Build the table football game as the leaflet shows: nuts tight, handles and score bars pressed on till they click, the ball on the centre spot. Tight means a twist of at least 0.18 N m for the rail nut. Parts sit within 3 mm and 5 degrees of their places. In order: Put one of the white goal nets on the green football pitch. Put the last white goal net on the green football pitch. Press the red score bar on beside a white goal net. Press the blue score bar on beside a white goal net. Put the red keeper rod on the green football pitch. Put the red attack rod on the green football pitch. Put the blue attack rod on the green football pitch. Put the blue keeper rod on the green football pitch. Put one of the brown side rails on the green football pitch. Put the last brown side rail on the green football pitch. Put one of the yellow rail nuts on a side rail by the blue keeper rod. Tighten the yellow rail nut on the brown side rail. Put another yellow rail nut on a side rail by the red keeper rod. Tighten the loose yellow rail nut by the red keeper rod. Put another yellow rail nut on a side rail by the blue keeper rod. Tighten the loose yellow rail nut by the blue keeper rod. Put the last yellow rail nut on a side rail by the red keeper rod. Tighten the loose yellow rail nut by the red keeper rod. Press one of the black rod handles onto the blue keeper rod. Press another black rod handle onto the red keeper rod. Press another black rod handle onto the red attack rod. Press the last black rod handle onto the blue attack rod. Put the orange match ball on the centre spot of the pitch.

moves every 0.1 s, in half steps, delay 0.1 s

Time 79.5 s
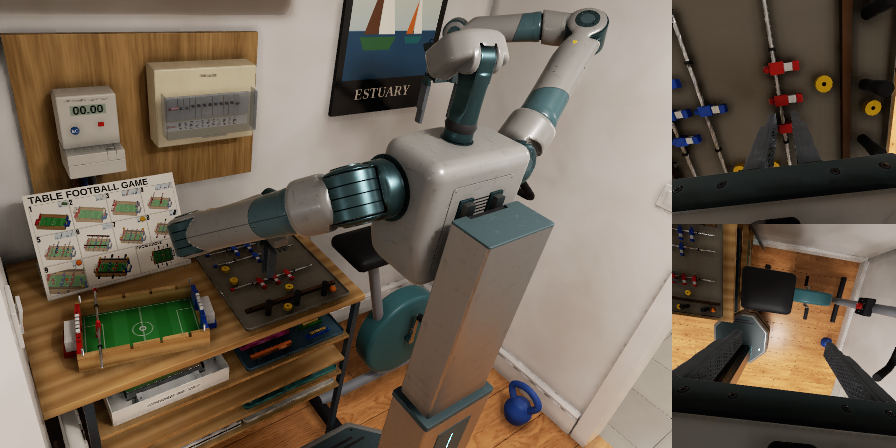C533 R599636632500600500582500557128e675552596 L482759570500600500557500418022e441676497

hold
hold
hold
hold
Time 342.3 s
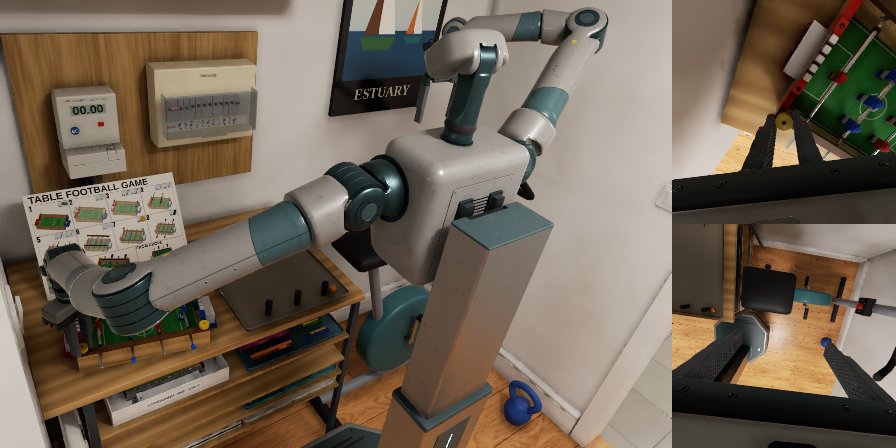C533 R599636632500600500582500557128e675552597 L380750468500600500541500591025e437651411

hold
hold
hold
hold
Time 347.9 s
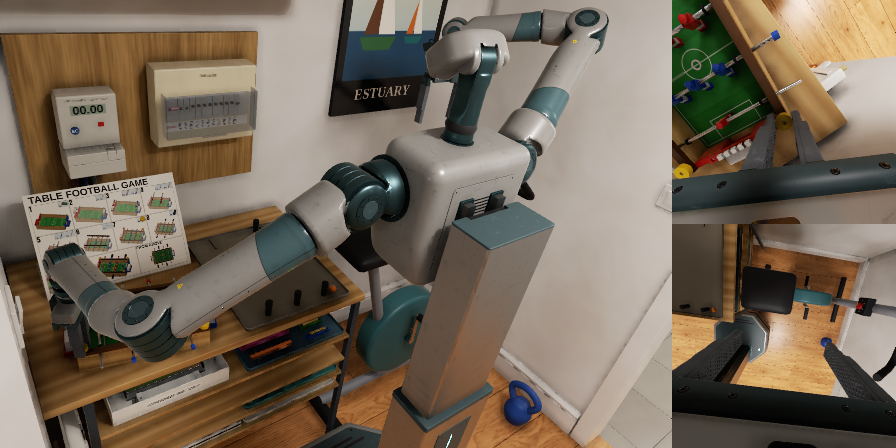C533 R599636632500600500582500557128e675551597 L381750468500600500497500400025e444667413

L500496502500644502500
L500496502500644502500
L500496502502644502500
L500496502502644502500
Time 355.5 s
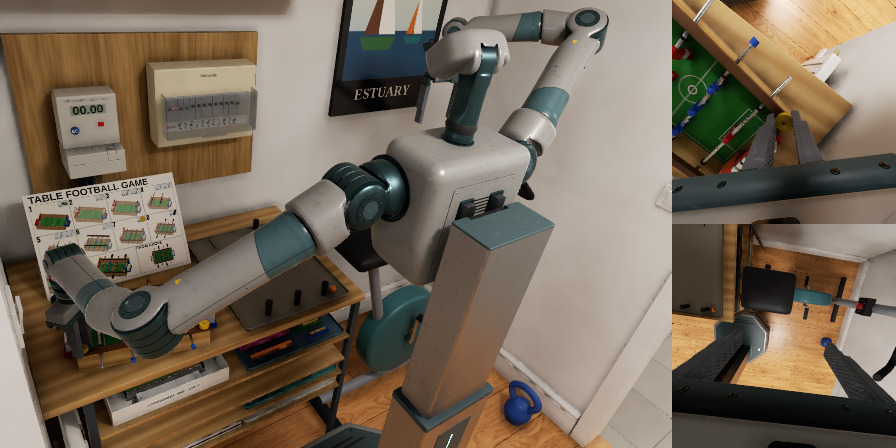C533 R599636632500600500582500557128e675551597 L381750468501600500471500404024e442664412

L500498502502644502500
L500498502502644502500
L500498502502644502500
L500496502502644502500
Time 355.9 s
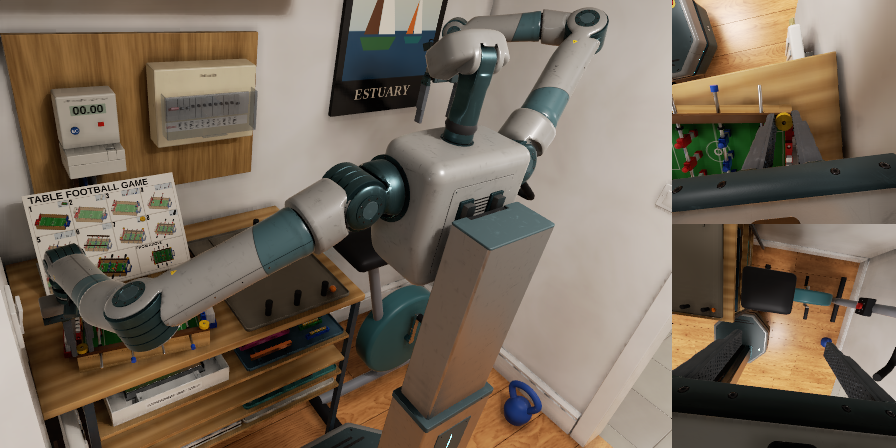C533 R599636632500600500582500557128e675551597 L381750468500600500410500456024e440659411

L500496502500644502500
L502496502500644502500
L503496504500644502500
L502496502500644502500
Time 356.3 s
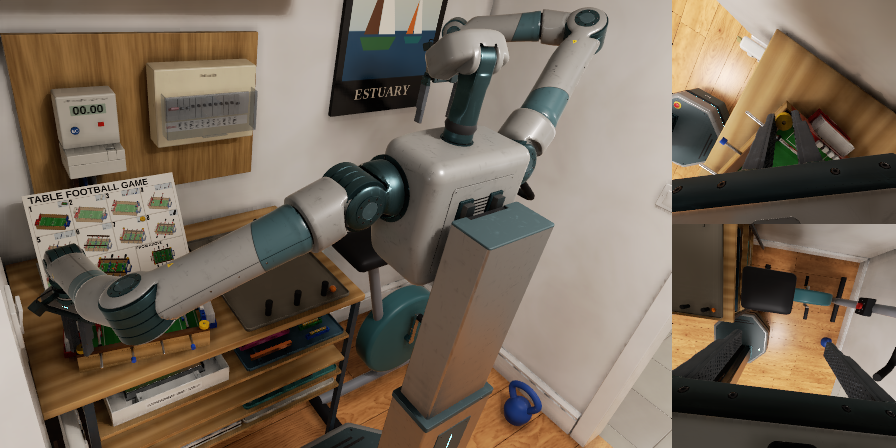C533 R599636632500600500582500557128e675551597 L381750468500600500406500535024e439656411

L502496502500644502500
L502496502502644500500
L502496502502644500500
L502496502500644500500
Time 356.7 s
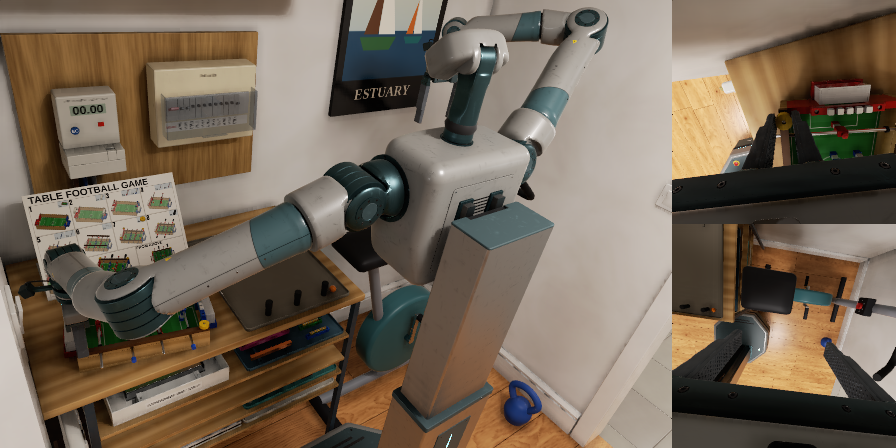C533 R599636632500600500582500557128e675551597 L381750468500600500461500592024e437653412

L502496502500644502500
L502496502500616502500
L502496502502572502500
hold
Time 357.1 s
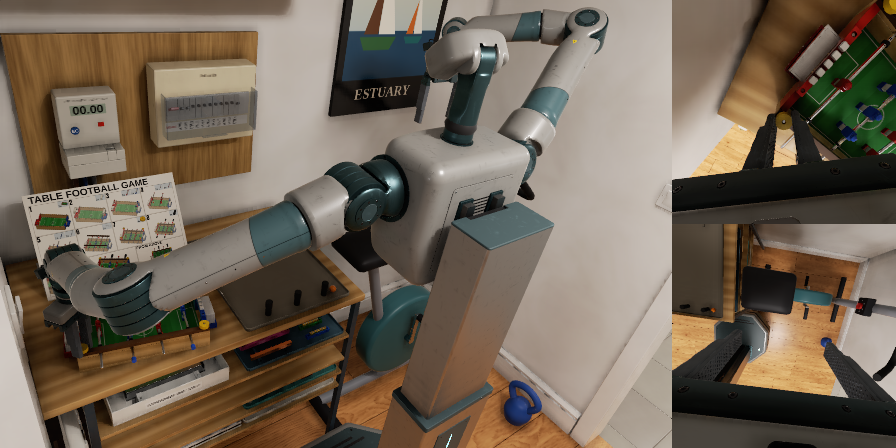C533 R599636632500600500582500557128e675551597 L381750468500600500528500596023e437651412

hold
hold
hold
hold
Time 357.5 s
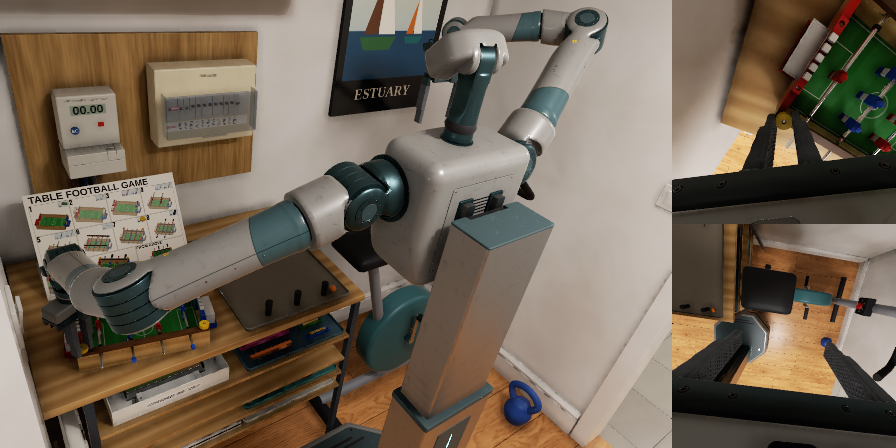C533 R599636632500600500582500557128e675551597 L381750468500600500542500591023e437651412

hold
L502496502502500500515
L502496502502500500512
hold
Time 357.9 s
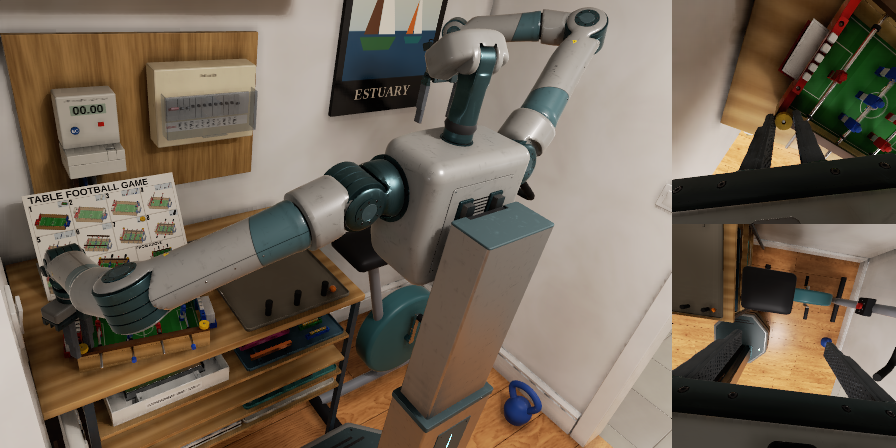C533 R599636632500600500582500557128e675551597 L381750468500600500542500591028e436651412

hold
L502498498500492500500
L502498498500456500500
L502498500500416500500
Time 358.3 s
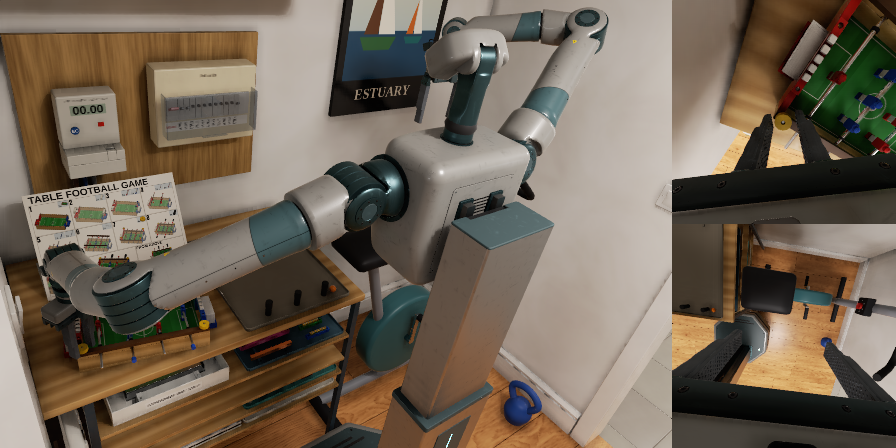C533 R599636632500600500582500557128e675551597 L381750468501600500540499592035e436651412

L502498500500386500500
L504498499500372500500
L504498497500366500500
L504498497500366500500
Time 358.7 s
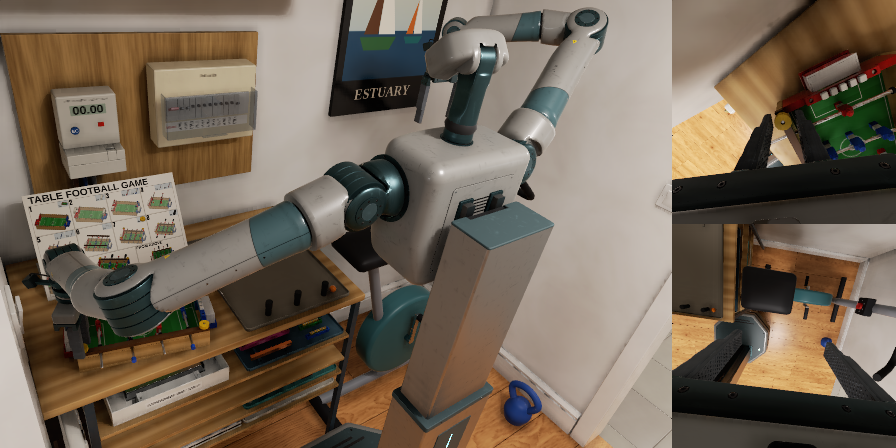C533 R599636632500600500582500557128e675552597 L381750468500600501479499598035e437652412

L502496500500366500500
L502496500500366500500
L502496500500364498500e507526505
L502498500500364498500
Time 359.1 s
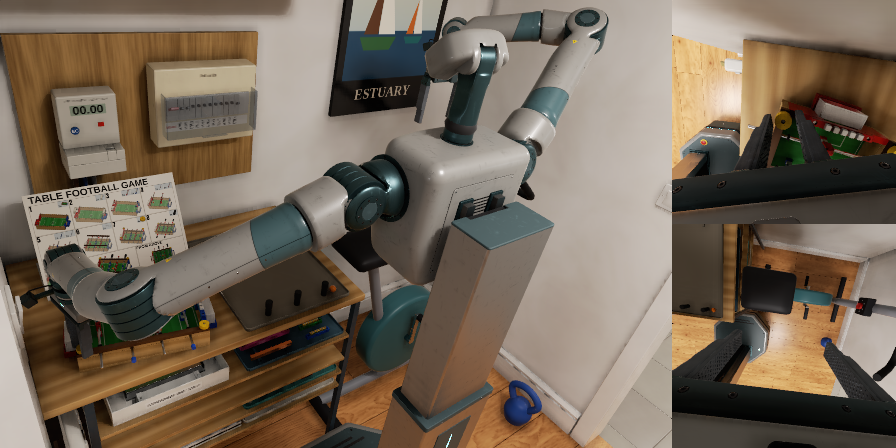C533 R599636632500600500582500557128e675552597 L380750468500600501417499556035e438653411

L502498500500364498500
L504498499498366500500
L504496497498366500500
L504498499500366500500
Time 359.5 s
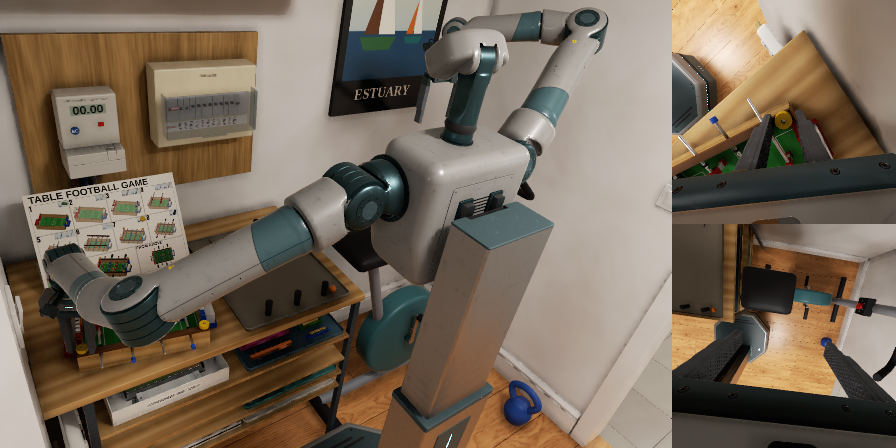C533 R599636632500600500582500557128e675552597 L380750468500600501400500492035e439657411

L504498497500366500500
L502498498500366500500
L502498500500364498500
L502498500500364498500
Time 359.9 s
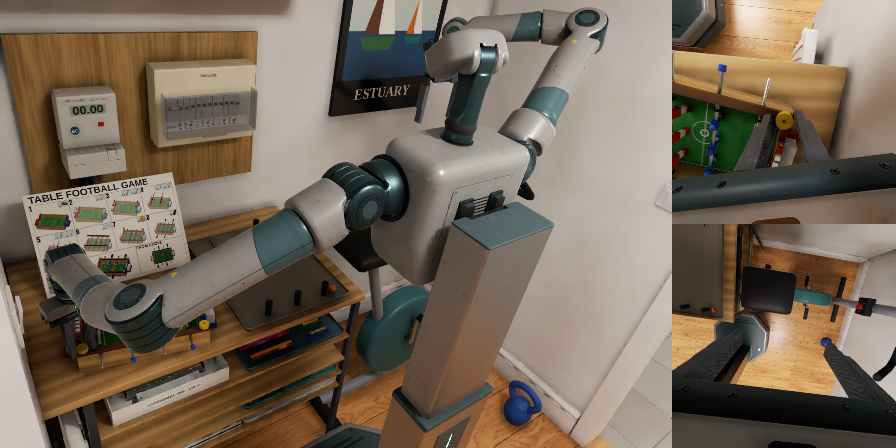C533 R599636632500600500582500557128e675552597 L381750468500600500441500420035e441660411

L502496500500364500500
L504498499500366500500
L502496498500366500500
L502498500500366500500
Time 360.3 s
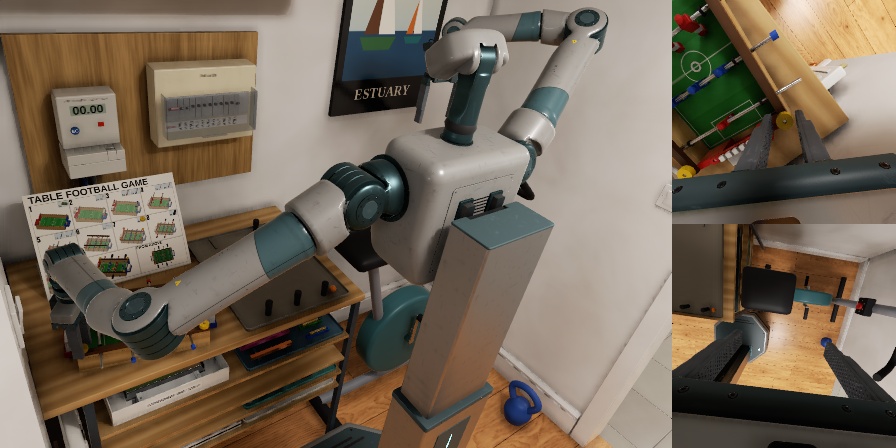C533 R599636632500600500582500557128e675552597 L380750468500600500504500400035e443665412

L502498500500366500500
L504498499500372500500
L504498499500408500500
L502500500500448500500
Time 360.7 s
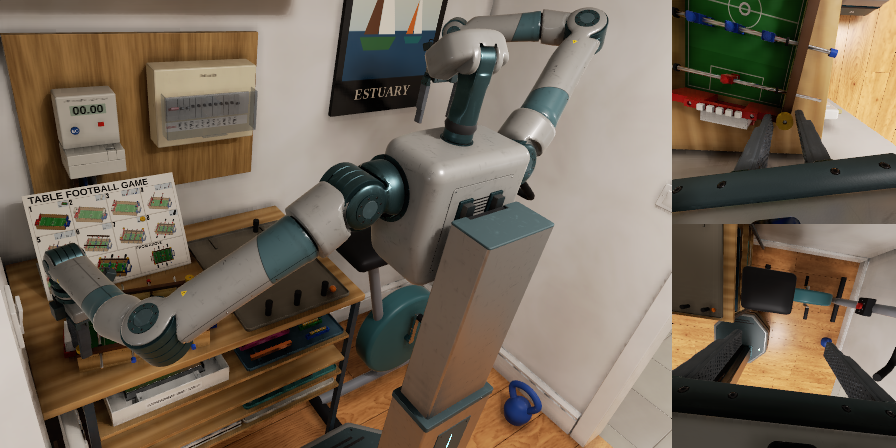C533 R599636632500600500582500557128e675552597 L381750468500600501577500436035e446671414

hold
hold
hold
L504498499500500500465
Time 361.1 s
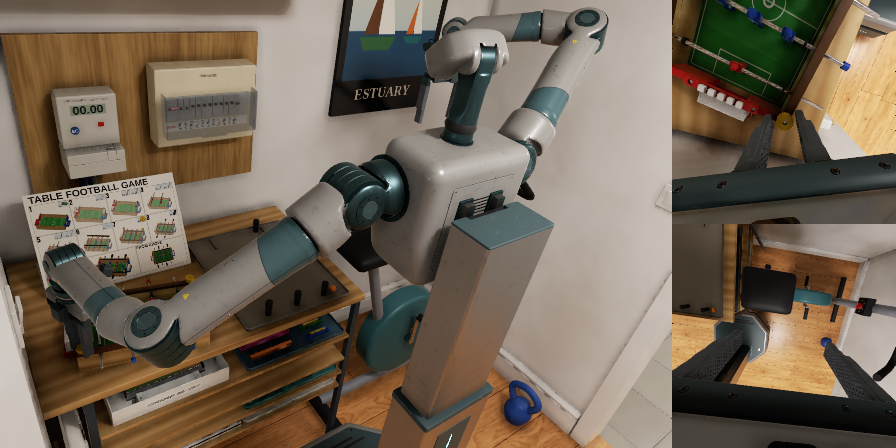C533 R599636632500600500582500557128e675552597 L380750468500600500585500448035e446673415

hold
L502496500
hold
L502496500500508500500
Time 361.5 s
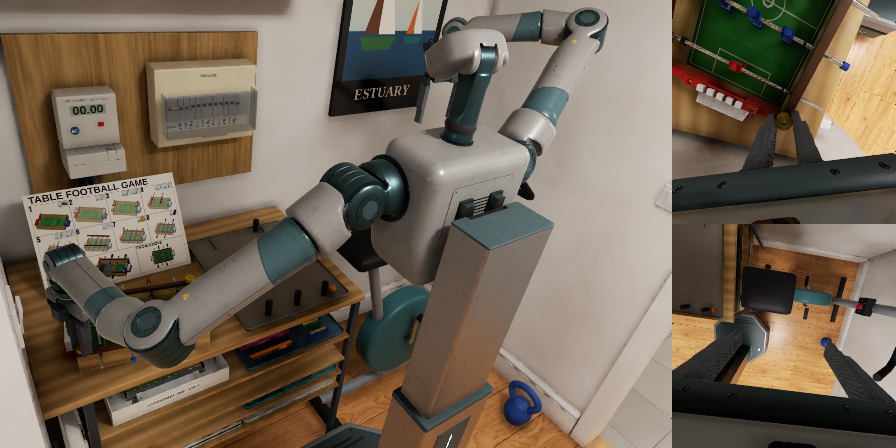C533 R599636632500600500582500557128e675552597 L381750468500600500585500448024e446673415

L502496500500544500500
L502496500500584502500
L502496500500616502500
L502496500500630502500
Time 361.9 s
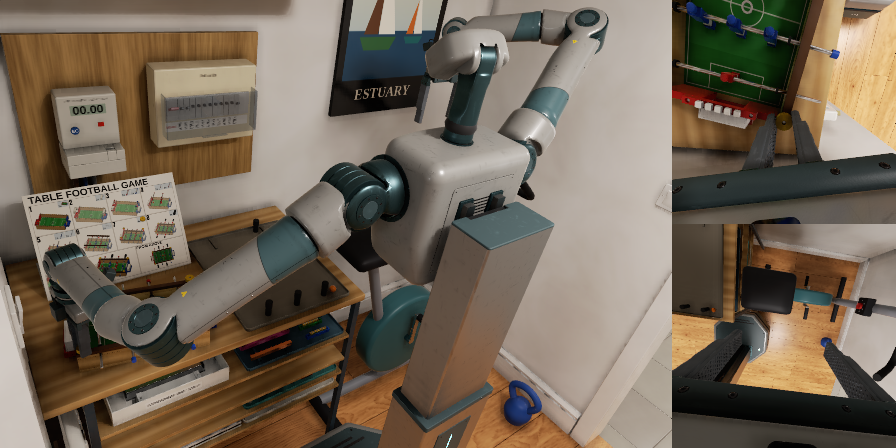C533 R599636632500600500582500557128e675551597 L381750468500600500574500432024e446672414

L502496500500634500500
L502496500500636500500
L502496500500636500500
L502496500500636500500
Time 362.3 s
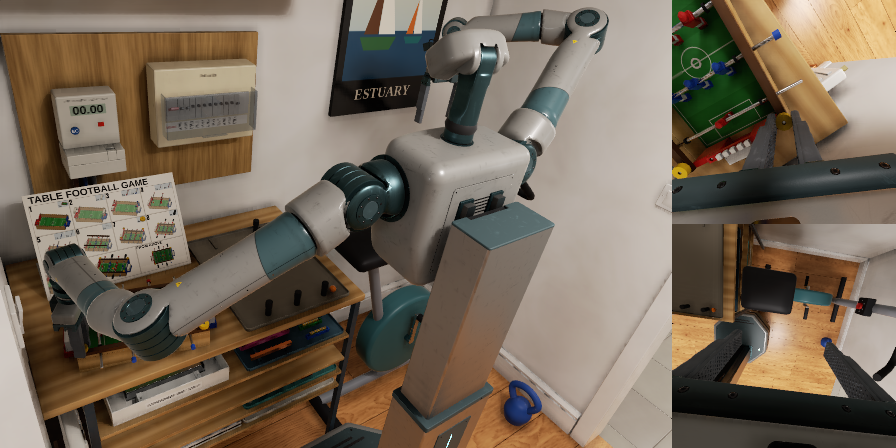C533 R599636632500600500582500557128e675551597 L381750468500600500498500400024e443666412

L502496500500636500500
L502496502500636502500
L502496502500636502500
L502496502500636502500
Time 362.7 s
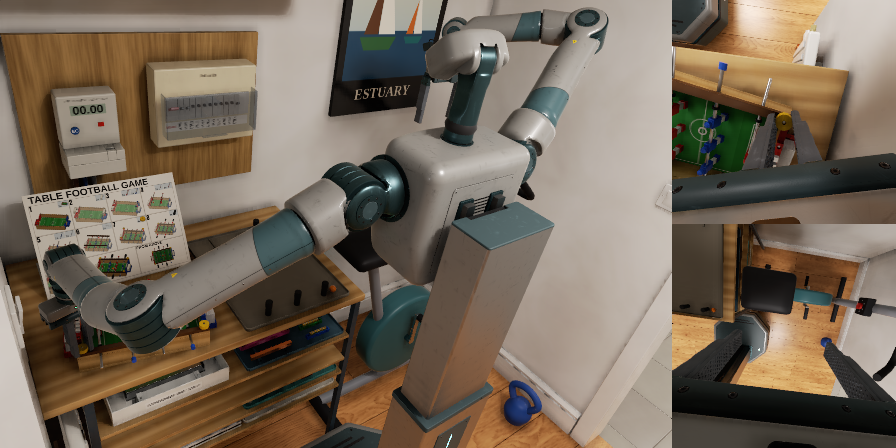C533 R599636632500600500582500557128e675551597 L381750468500600500436500423024e441661412

L502496502500638502500
L502496502502638502500
L502496502502636502500
L502496502502636502500
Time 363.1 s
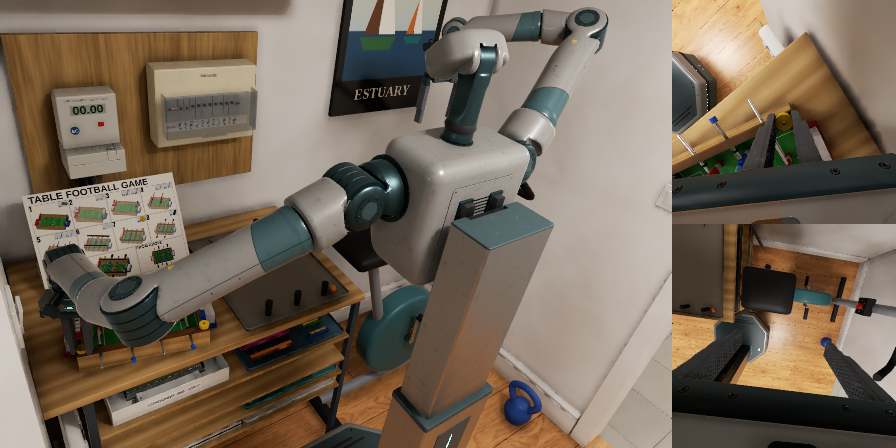C533 R599636632500600500582500557128e675551597 L380750468501600500400501499024e439657412

L502496502502636502500
L502496502502636502500
L502496502502636502500
L504496501502636502500
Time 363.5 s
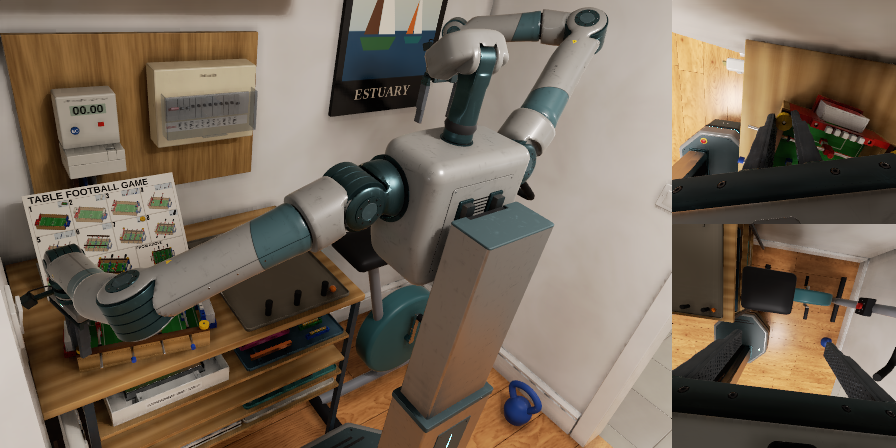C533 R599636632500600500582500557128e675552597 L380750468500600500428500569023e438654412

L504496501502638502500
L504496501502638502500
L504496501502638500500
L504496501502630500500
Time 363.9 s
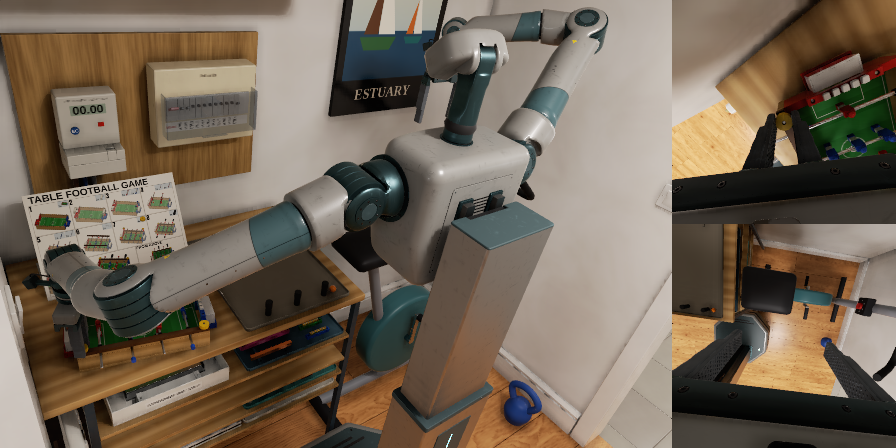C533 R599636632500600500582500557128e675552597 L380750468500600500497500600023e437652412

L504496501502594500500
L504496501502554500500
hold
hold
